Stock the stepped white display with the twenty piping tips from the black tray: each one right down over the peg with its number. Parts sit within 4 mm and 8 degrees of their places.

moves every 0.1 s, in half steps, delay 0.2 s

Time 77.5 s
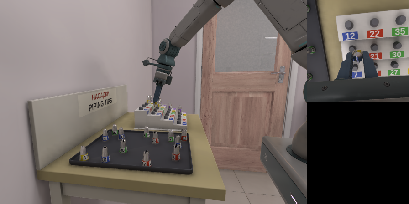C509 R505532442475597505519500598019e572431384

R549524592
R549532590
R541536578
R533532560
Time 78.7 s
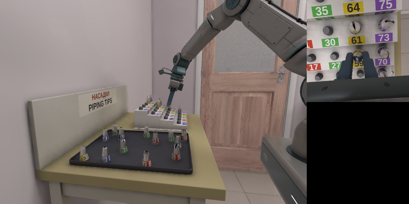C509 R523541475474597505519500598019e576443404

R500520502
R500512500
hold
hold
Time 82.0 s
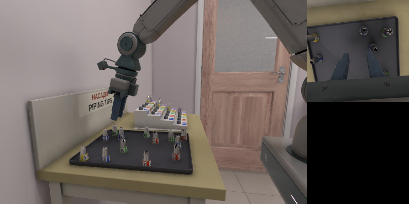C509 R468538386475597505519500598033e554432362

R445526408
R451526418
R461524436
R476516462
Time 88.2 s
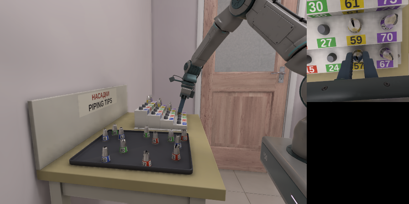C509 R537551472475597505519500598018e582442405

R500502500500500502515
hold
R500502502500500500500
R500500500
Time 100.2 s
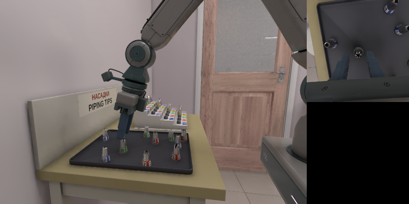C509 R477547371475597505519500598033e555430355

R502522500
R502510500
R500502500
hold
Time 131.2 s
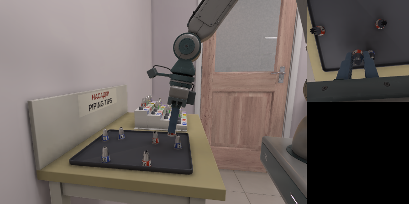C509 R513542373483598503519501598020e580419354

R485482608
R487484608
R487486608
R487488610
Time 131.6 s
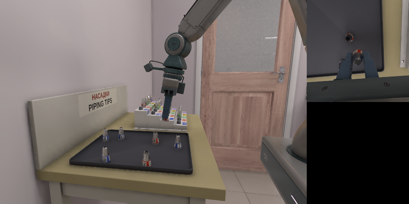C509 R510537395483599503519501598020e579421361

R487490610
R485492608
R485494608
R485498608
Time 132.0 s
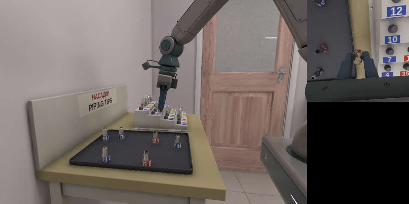C509 R508535417483599503519500598020e575424371

R487500610
R487504606
R489510586
R494516558
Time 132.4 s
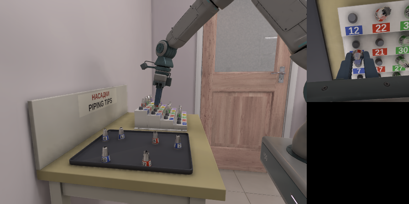C509 R505534440484599503519500598020e570431383

R496512528
R498504510
hold
hold
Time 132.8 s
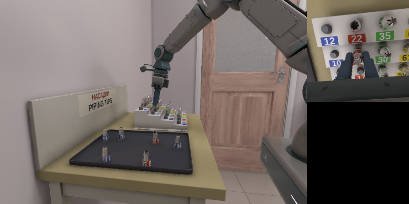C509 R504537450483599503519500598020e567438392

R500514498
R500526498
R500530500
R500522500
R502514500
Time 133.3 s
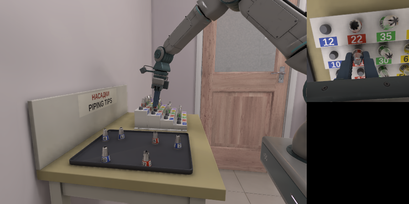C509 R504538450483599503519500598020e567438393

hold
hold
R500500500
hold
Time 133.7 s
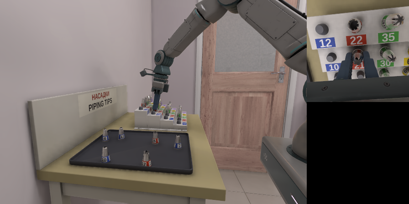C509 R504542450483599503519500598020e566439393

hold
hold
R500500500500500500513
hold
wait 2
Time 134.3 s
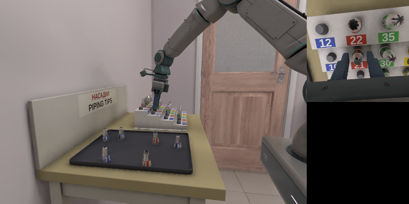C509 R504542450483599503519500598033e566439393

R500492500
R500470500
R500448494
R498432478500500502500
R496440454
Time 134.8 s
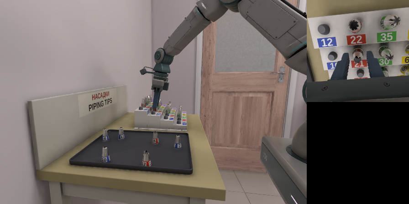C509 R504538450483599503519500598033e567439393

R493466422
R491494398500500502500
R489510388
R491512388500500502500
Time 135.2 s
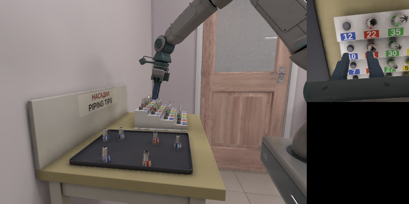C509 R503529439482598503519500598033e570432385

R491514388500500502500
R491516388500500502500
R491516390500500502500
R491516390500500502500
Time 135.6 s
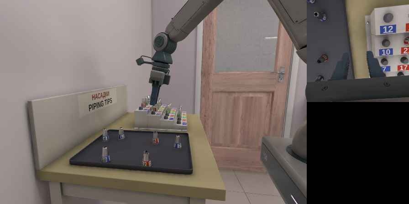C509 R501531416480598504520500598033e572426373

R491518390500500502500
R491520390500498502500
R491520390500500502500
R491520390500500504500
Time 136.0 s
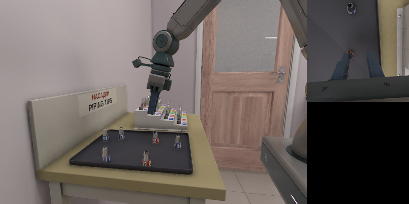C509 R499535393479598504520500598033e574423363

R491522390
R491524392500500502500
R491526394500500502500
R491526400
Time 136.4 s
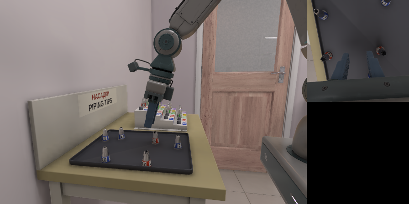C509 R497539371476597505519500598033e573421355

R495526422500500502500
R496520448500500502500
R498510476
R500502494
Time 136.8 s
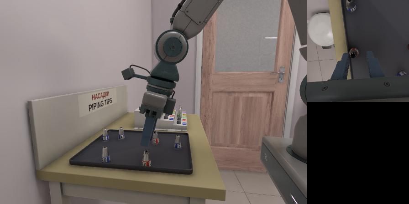C509 R495544354475597505519500598033e569422348

hold
R500500500
R500510500
R500534502
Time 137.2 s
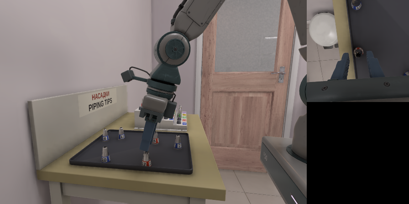C509 R495545351475597505519500598033e568422347

R500552502
R500550500
R502534500
hold
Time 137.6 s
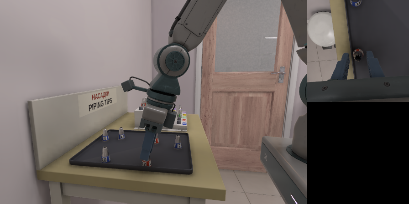C509 R495553351475597505519500598033e563425347

hold
R500500502
hold
R500500500500500500483
hold
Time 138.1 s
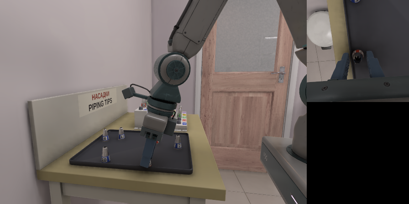C509 R495556351474597505519500598033e560426347

hold
hold
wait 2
R500490502
R500468502
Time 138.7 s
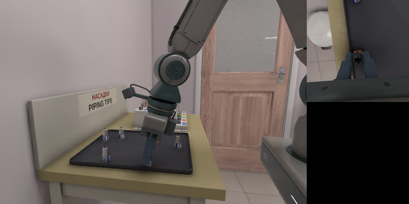C509 R495556351474597505519500598020e560426347

R504446516
R512438548
R519442584
R523456604
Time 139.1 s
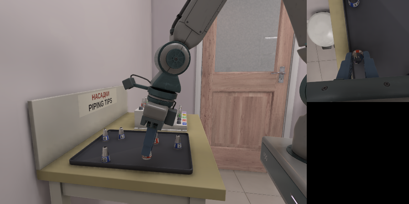C509 R495548353474597505519500598020e565424348

R525468610
R525476612
R525480614
R527484616
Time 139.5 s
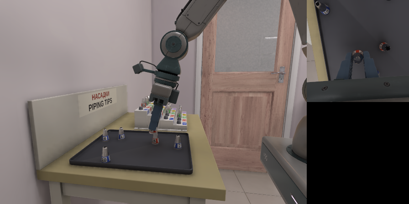C509 R500540374475597505519500598020e575421355

R527486614
R527490614
R525492616
R525496616
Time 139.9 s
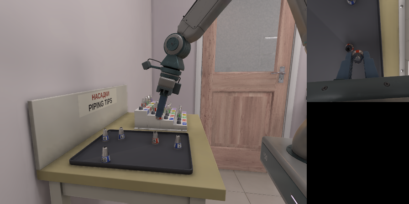C509 R506536397475597505519500598020e578421362

R527498616
R527500614
R527506614
R525514614
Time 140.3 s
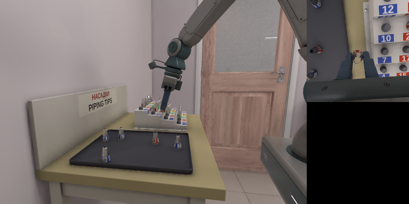C509 R511536421475597505519500598020e579424372

R523520604
R519526580
R512524552
R506514524
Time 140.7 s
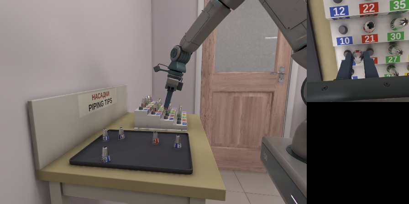C509 R517539443475597505519500598020e578429385

hold
hold
hold
R500512500
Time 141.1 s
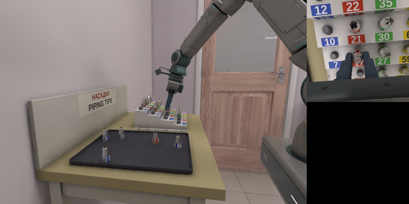C509 R518541448475597505519500598020e578432390

R500524500500500502500
R500530500
R500524498
R500512498
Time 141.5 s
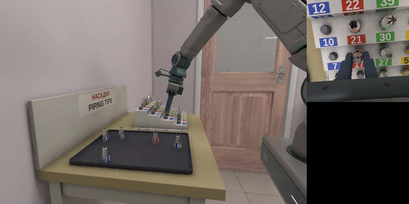C509 R518544448474597505519500598020e577433391

hold
R500500500
hold
R500500500500500500513
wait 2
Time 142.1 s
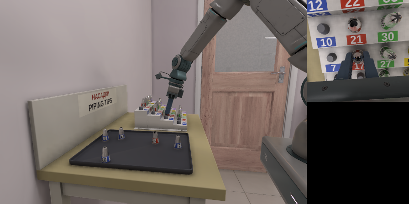C509 R518547447474596505519500598020e577434392

hold
R500496500
R500478500
R498454498
R496432484
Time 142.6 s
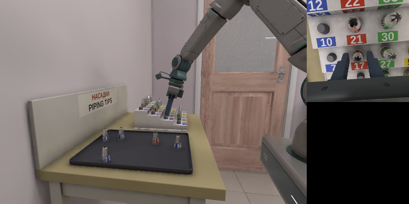C509 R518547447474597505519500598033e577434392

R490428464
R483448434
R477476412
R475500400
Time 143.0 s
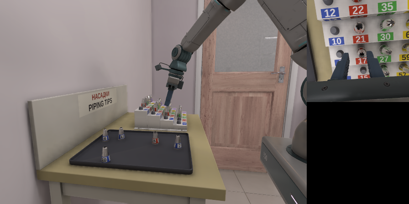C509 R517535444474596505519500598033e579429385

R473510400
R473518400
R473522400
R475528402
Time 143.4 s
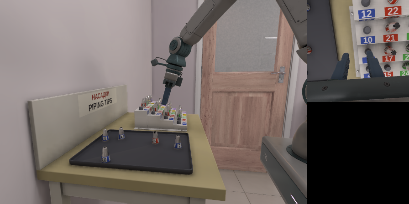C509 R512533425474596505519500598033e580424374

R477532402
R477536404
R477538408
R481534426
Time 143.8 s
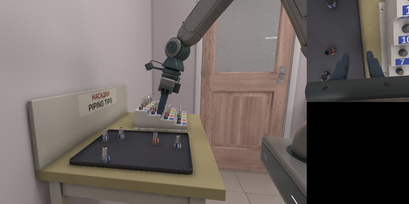C509 R506538405474596505519500598033e577423367

R486526448
R492514472
hold
hold
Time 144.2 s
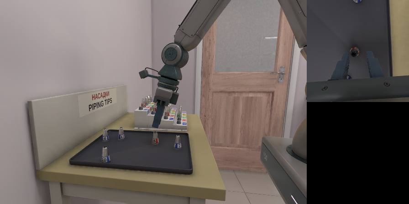C509 R502545390474596505519500598033e572423363

hold
R500500502500500498500
R500504500
R500526500
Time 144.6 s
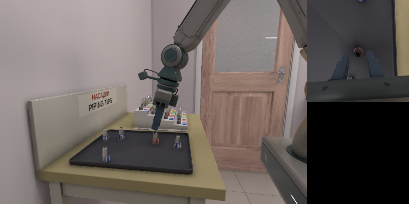C509 R502545388474596505519500598033e572423363

R500550500
R498554502
R498538500
R500518500
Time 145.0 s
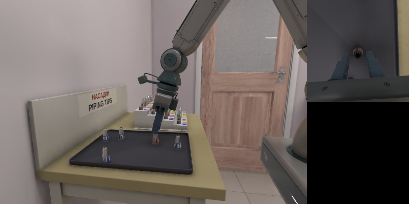C509 R502550388475597505519500598033e568425365

hold
hold
hold
R500500500500500500483
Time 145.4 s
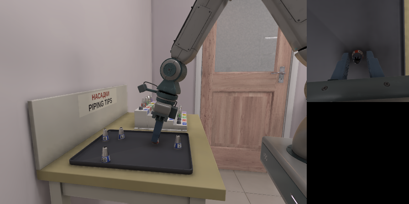C509 R502556388475597505519500598033e564427367

R500500500
hold
hold
hold
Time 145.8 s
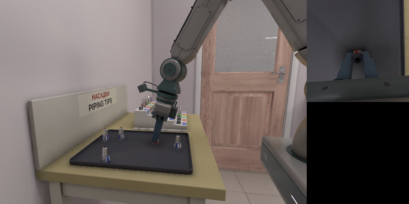C509 R502556388475597505519500598019e565427367

hold
R500496500
R500476500
R504452506
R520440534
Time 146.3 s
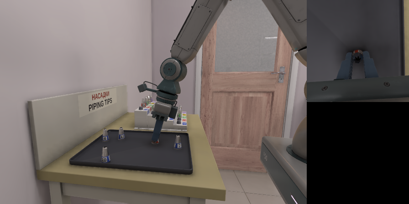C509 R502555388475597505519500598019e565427367

R535442568
R547458592
R551474600
R553488604
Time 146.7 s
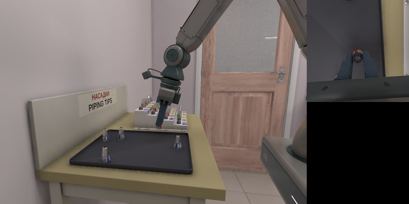C509 R506544397475597505519500598019e574423366

R555496606
R555502604
R555506604
R553512604e523520562
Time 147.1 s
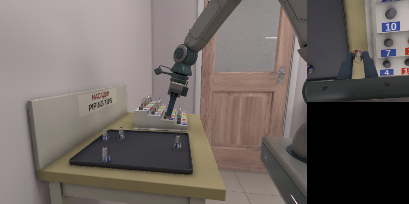C509 R518541419475597505519500598019e580424373

R551516602e523524564
R543520582500500502500e518524552
R532520558e510520538
R516512528
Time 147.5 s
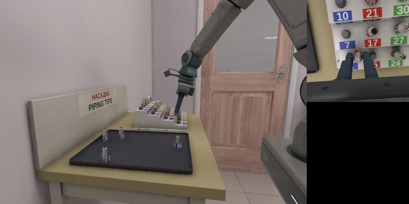C509 R528544439475597505519500598019e585427385

R506504510
hold
hold
R498512500
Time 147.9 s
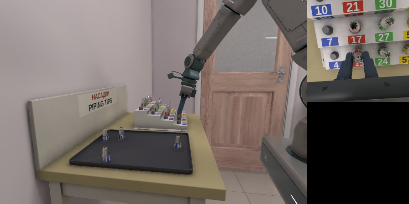C509 R532546445474597505519500598019e586430390

R500524500
R500528500
R500522500
R500512498
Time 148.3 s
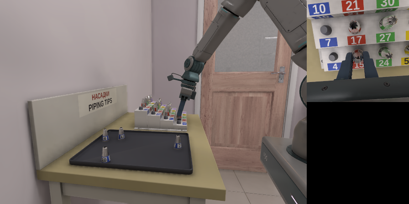C509 R531549445474597505519500598019e585431391

hold
hold
R500502500500500500514
hold
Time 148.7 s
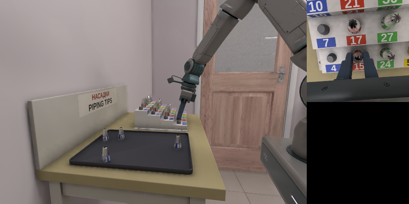C509 R531551445474597505519500598019e585432393

hold
hold
R500494500
R500476500
R498454498
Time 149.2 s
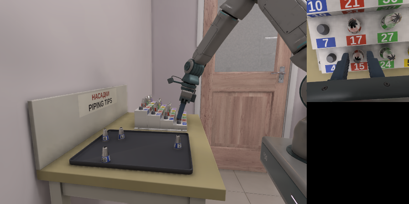C509 R531552445474597505519500598033e585432393

R484436488
R466432474
R440450455
R424476441
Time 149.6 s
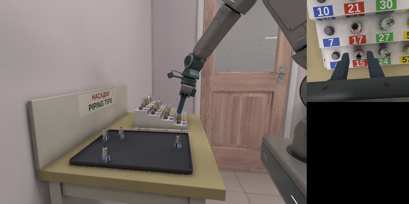C509 R531544444474596505519500598033e586429388

R415496435
R415504435
R417508435
R417512435
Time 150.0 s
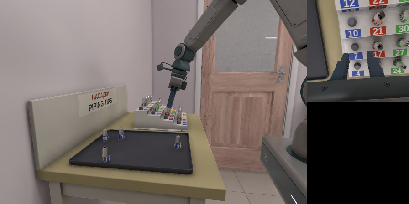C509 R517537433474597505519500598033e581427381

R417514435
R415514435500500500500
R417516435
R417518437
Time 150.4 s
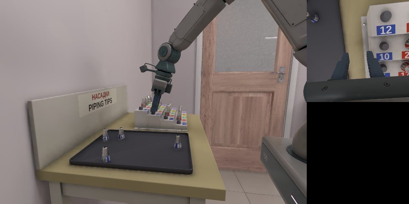C509 R499539420474597505519500598033e572428378

R419520437
R419520439
R434518449
R452514462
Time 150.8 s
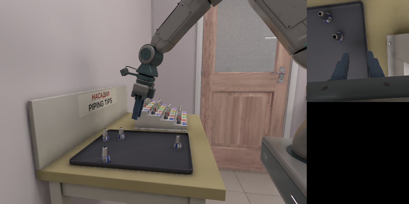C509 R482543407475597505519500598033e560432374

R476506480
R490502494500500500500
hold
hold
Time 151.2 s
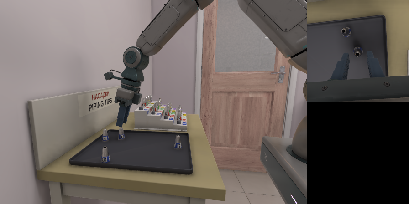C509 R471546399474597505519500598033e552436371

R502526500
R502550500
R502556500
R500538500
